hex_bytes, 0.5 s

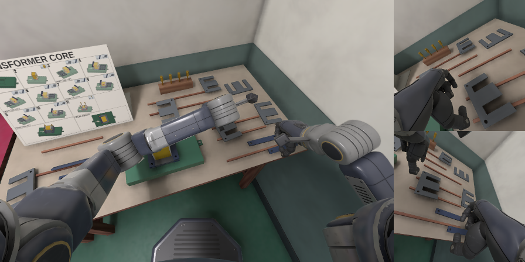R 271 480 278, 0 100 0, 0 0 100, 16, tips 17 25 107, 17 69 108, 6 43 74, -10 40 66, -22 39 59. L 76 517 406, 17 98 6, 36 -1 -93, 28, tips 16 -17 106, 16 -77 107, 7 -44 74, -10 -40 66, -22 -39 60. Base. Head 0 55. Camera 592, 0 82 57, 100 0 0

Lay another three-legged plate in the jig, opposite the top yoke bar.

7FB800801800800800D458008008008008008008008008008008008008008008009F1804A00819851782B4A800800800800800800800800800800800800800800800800800800800800
